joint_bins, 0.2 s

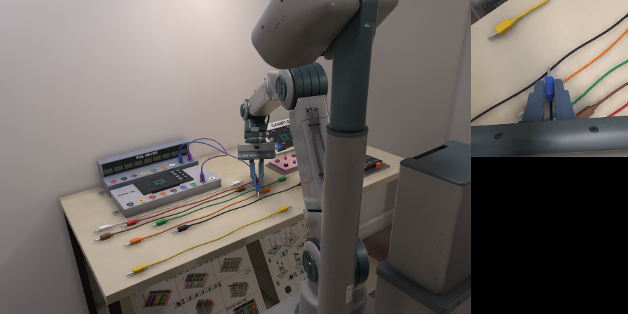R joints 17 23 1 97 7 87 12, 456 -86 45, -39 25 -88, 51 86 2, 11. Torso joints 295. Base. Camera -393 517 570, 78 -49 -39, -55 -84 -5

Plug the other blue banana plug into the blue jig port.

121 115 133 132 126 112 127 0 128 128 128 128
